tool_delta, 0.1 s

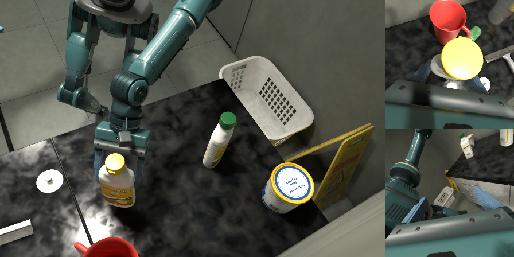R -410 626 736, 95 32 -6, -18 37 -91, 110. L -75 709 310, -9 80 -60, -99 0 15, 78. Camera 873, 11 84 54, 99 -13 0

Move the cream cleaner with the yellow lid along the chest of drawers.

R500499500500500500500 L476484463500501500490
